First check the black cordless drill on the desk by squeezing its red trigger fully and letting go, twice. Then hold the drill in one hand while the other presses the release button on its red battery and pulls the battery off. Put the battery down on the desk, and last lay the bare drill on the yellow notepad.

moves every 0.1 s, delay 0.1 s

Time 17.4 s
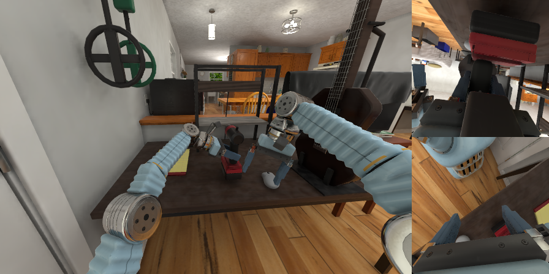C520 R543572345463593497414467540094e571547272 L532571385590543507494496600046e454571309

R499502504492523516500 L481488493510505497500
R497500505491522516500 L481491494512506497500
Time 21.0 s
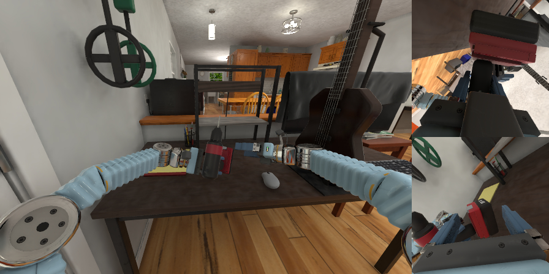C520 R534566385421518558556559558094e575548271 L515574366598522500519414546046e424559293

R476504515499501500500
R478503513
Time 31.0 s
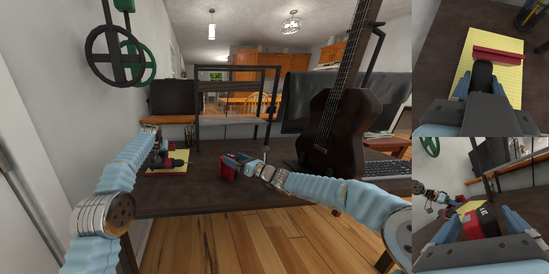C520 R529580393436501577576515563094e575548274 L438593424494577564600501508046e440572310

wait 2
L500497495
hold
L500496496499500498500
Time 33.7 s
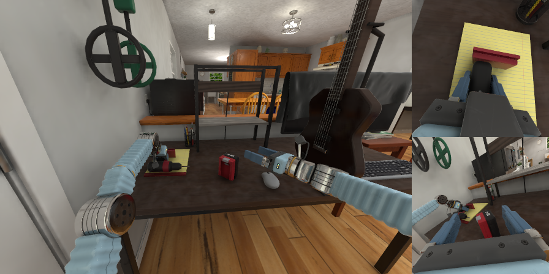C520 R546562374436501577576515563094e577546250 L436602429500577563600500500046e437578315

hold
R499498500
hold
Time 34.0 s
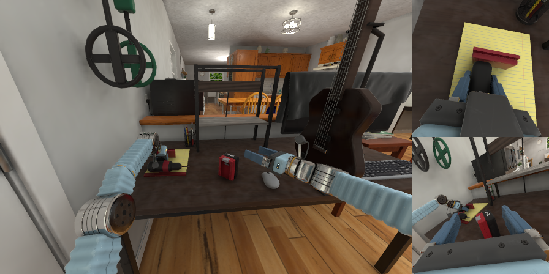C520 R546562374436501577576515563094e577546250 L436602429500577564600500500046e437578315

hold
hold
L500503501502500500510
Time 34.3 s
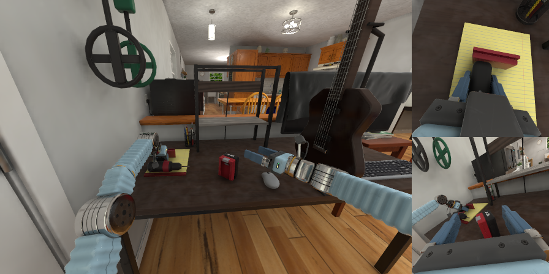C520 R546562374436501577576515563094e577546250 L436602429500577564600500500046e437578315

L500502501502500500540
L499501501502500500540
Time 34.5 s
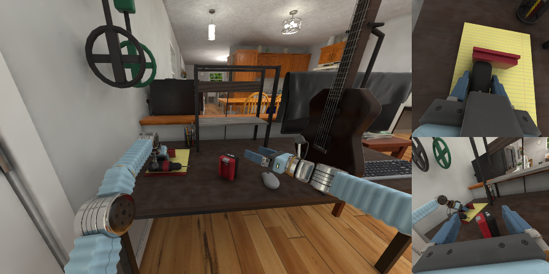C520 R546562374436501577576515563094e577546250 L436603430500576564600500500071e436577314

L499497500501500500526
hold
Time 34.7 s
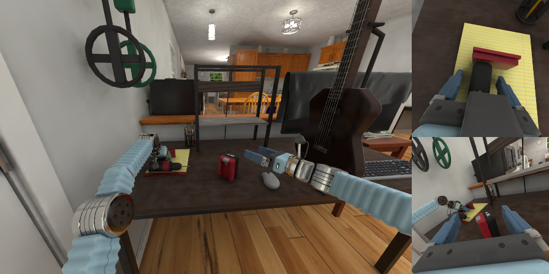C520 R546562374436501577576515563094e577546250 L436603430500576565600500500090e436577314

R500499499 L500499499
L500496496
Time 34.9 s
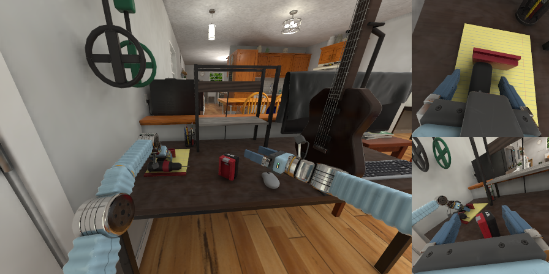C520 R546562374436501577576515563094e577546250 L436603430500576565600500500090e436577314

L500491492
L500482486
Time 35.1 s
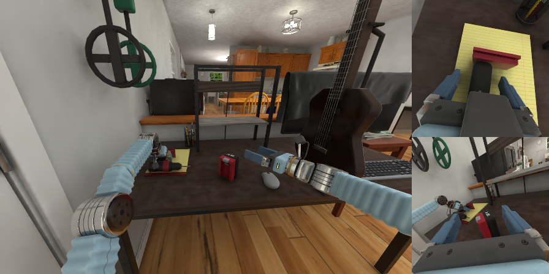C520 R546562374436501577576515563094e577546250 L436601428500576565600500500090e436575313

L500476480
L500471473
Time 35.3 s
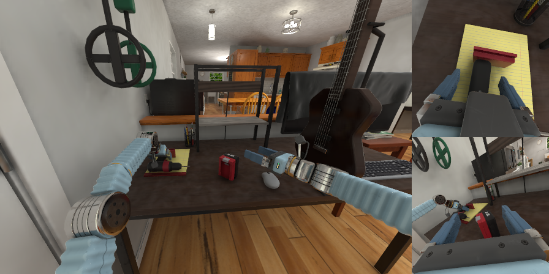C520 R546562374436501577576515563094e577546250 L436598425500576565600500500090e435571309

L500468468
L501464462
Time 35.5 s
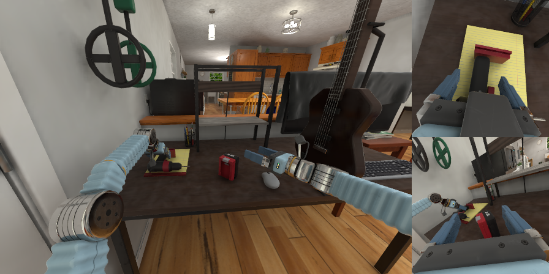C520 R546562374436501577576515563094e577546250 L436592420500576565600500500090e434565303

L502463458500500500504
L502463456
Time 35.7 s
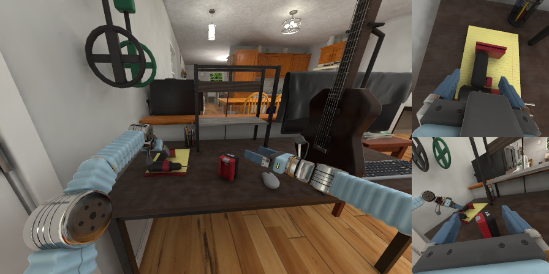C520 R546562374436501577576515563094e577546250 L437583410500576565600500500094e432559296

L502466459
L501473467
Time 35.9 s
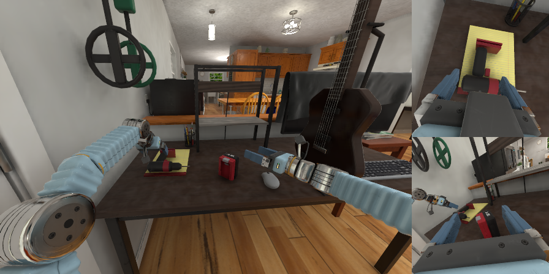C520 R546562374436501577576515563094e577546250 L437578404500576565600500500094e431554288

L501481477
L500490488
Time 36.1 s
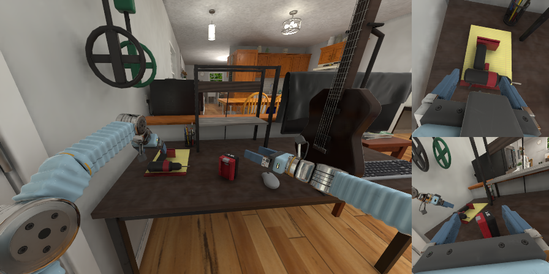C520 R546562374436501577576515563094e577546250 L437574399500576565600500500094e430552284

hold
hold
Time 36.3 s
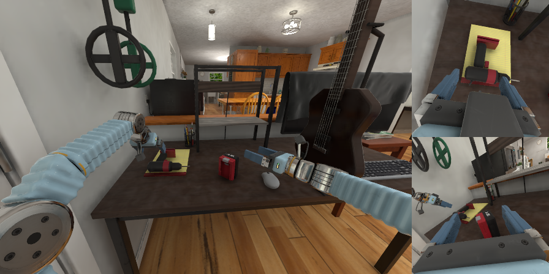C520 R546562374436501577576515563094e577546250 L437574398500576565600500500094e430551283

hold
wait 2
L500498501
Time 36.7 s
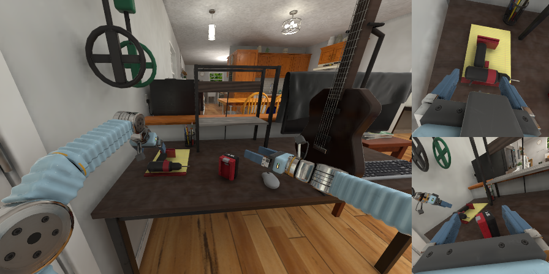C520 R546562374436501577576515563094e577546250 L437574398500576565600500500094e430551283

hold
L500499501
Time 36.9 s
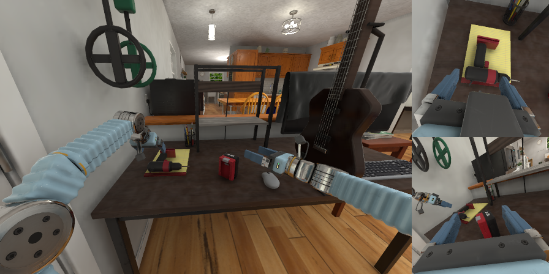C520 R546562374436501577576515563094e577546250 L437573398500576565600500500094e430552284

hold
hold
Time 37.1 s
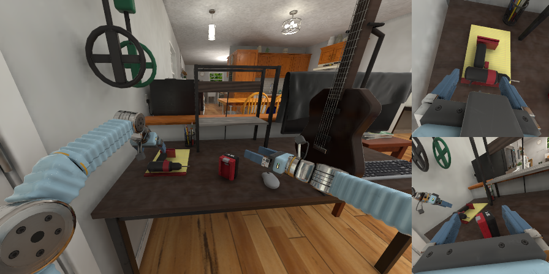C520 R546562374436501577576515563094e577546250 L437574399500576565600500500094e430552284

hold
hold
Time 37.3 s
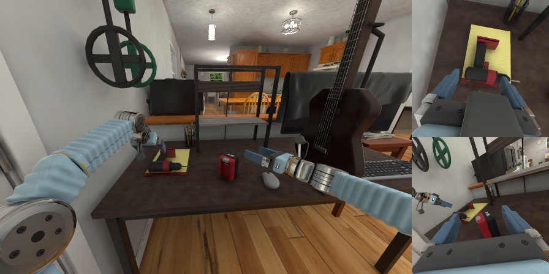C520 R546562374436501577576515563094e577546250 L437574399500576565600500500094e430552284

hold
hold
